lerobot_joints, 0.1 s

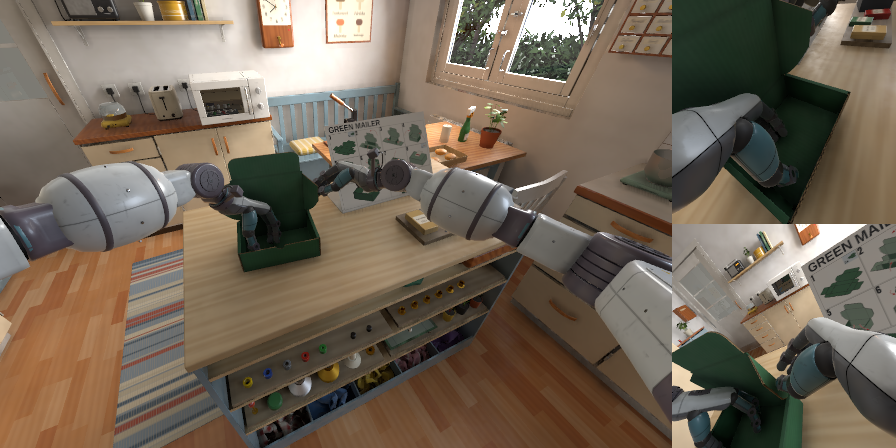R joints 79 52 -56 88 94 -28 44, 882 -202 142, 13 87 -47, 99 -14 1, 9, tips 20 44 153, 30 73 155, 6 74 155. L joints 109 27 -96 75 102 -53 9, 815 -23 34, -35 -11 -93, -74 64 20, 59, tips 22 -18 154, 30 -98 155, 6 -97 154. Torso joints 459. Base. Head -19 38. Camera 205 -28 551, 75 -26 -61, -33 -95 0
{"right_j1.pos": 79.3, "right_j2.pos": 51.9, "right_j3.pos": -55.6, "right_j4.pos": 87.6, "right_j5.pos": 94.3, "right_j6.pos": -28.4, "right_j7.pos": 44.2, "right_grip.pos": 7, "right_thumb_x.pos": 20.4, "right_thumb_y.pos": 44.5, "right_thumb_z.pos": 152.9, "right_index_x.pos": 30.0, "right_index_y.pos": 73.1, "right_index_z.pos": 154.7, "right_middle_x.pos": 5.7, "right_middle_y.pos": 74.2, "right_middle_z.pos": 154.8, "left_j1.pos": 109.4, "left_j2.pos": 26.6, "left_j3.pos": -96.2, "left_j4.pos": 74.6, "left_j5.pos": 101.5, "left_j6.pos": -52.9, "left_j7.pos": 9.4, "left_grip.pos": 49, "left_thumb_x.pos": 21.6, "left_thumb_y.pos": -18.2, "left_thumb_z.pos": 153.6, "left_index_x.pos": 30.0, "left_index_y.pos": -97.9, "left_index_z.pos": 154.7, "left_middle_x.pos": 5.7, "left_middle_y.pos": -96.5, "left_middle_z.pos": 153.7, "t1.pos": 459.3, "forward.pos": 0.0, "left.pos": 0.0, "turn_left.pos": 0.0, "pan.pos": -19.0, "tilt.pos": 37.9}

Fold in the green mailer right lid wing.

{"right_j1.pos": 79.2, "right_j2.pos": 51.0, "right_j3.pos": -55.0, "right_j4.pos": 86.6, "right_j5.pos": 96.4, "right_j6.pos": -29.6, "right_j7.pos": 41.5, "right_grip.pos": 30, "right_thumb_x.pos": 22.4, "right_thumb_y.pos": 24.5, "right_thumb_z.pos": 152.9, "right_index_x.pos": 30.0, "right_index_y.pos": 81.3, "right_index_z.pos": 154.8, "right_middle_x.pos": 5.7, "right_middle_y.pos": 81.5, "right_middle_z.pos": 154.3, "left_j1.pos": 108.7, "left_j2.pos": 25.7, "left_j3.pos": -96.1, "left_j4.pos": 72.5, "left_j5.pos": 102.9, "left_j6.pos": -54.2, "left_j7.pos": 8.5, "left_grip.pos": 58, "left_thumb_x.pos": 21.8, "left_thumb_y.pos": -18.0, "left_thumb_z.pos": 153.6, "left_index_x.pos": 29.4, "left_index_y.pos": -98.1, "left_index_z.pos": 154.3, "left_middle_x.pos": 3.7, "left_middle_y.pos": -117.4, "left_middle_z.pos": 156.8, "t1.pos": 458.6, "forward.pos": 0.1, "left.pos": 0.0, "turn_left.pos": 0.0, "pan.pos": -18.9, "tilt.pos": 37.9}
